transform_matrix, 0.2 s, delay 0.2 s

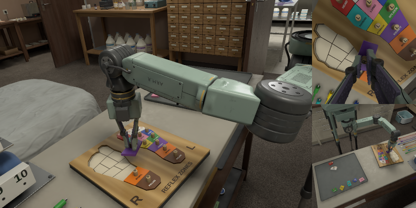R 658 335 87, 0 -1 -100, -91 -42 0, 10. Base. Camera 313 778 503, 43 -77 -47, -89 -46 -7
matrix: 0.421 -0.907 0.000 0.658 -0.907 -0.421 -0.009 0.335 0.008 0.004 -1.000 0.087; gripper: 0.010
base: 0.000 0.000 0.000

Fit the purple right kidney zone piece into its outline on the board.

matrix: 0.131 -0.991 0.000 0.652 -0.991 -0.131 0.003 0.390 -0.003 -0.001 -1.000 0.076; gripper: 0.000
